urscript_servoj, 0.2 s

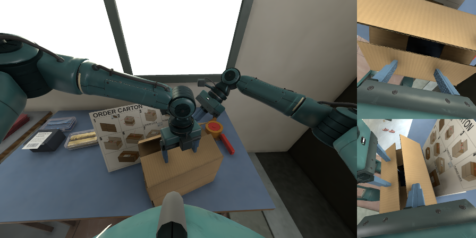R joints 78 36 -76 80 118 -79 -69, 493 -74 271, -23 63 -74, 94 34 -1, 0. L joints 107 10 -108 105 103 -72 110, 368 -19 240, 0 0 -100, 35 -94 0, 95. Torso joints 431. Base. Head -2 41. Camera 113 -3 617, 75 -3 -66, -3 -100 0
servoj([1.3565, 0.6217, -1.3287, 1.3963, 2.0638, -1.3765, -1.2114]) # right
rq_move(255) # right
servoj([1.8637, 0.1814, -1.8935, 1.8282, 1.7987, -1.2487, 1.9191]) # left
rq_move(35) # left
set_torso([0.431])
set_base([0.000, 0.000, 0.0000])
set_head([-0.0350, 0.7155])

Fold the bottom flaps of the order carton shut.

servoj([1.4243, 0.5763, -1.2998, 1.2833, 2.0835, -1.4693, -1.2305]) # right
servoj([1.8973, 0.1920, -1.8604, 1.8252, 1.8412, -1.2840, 1.9028]) # left
set_torso([0.432])
set_base([0.000, 0.000, -0.0001])
